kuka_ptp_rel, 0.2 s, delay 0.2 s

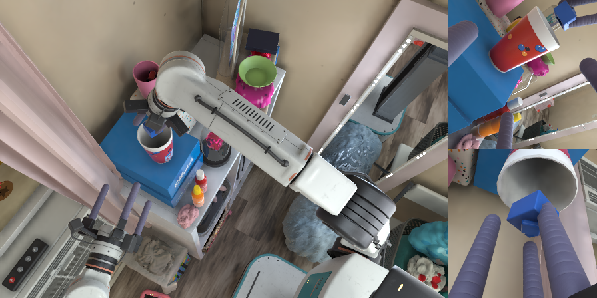R joints 163 -15 -15 69 53 -87 123, 695 -170 374, 42 9 -91, -88 29 -38, 44. L joints 117 49 74 100 9 -31 0, 658 -6 295, 26 -96 -10, -37 -20 91, 116. Torso joints 823. Camera 375 87 1094, 16 -36 -92, -88 -48 4

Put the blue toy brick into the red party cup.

R: PTP_REL {A1 0.03, A2 -0.11, A3 -0.13, A4 0.14, A5 0.26, A6 0.06, A7 -0.04}
R: GRIP(4.6)
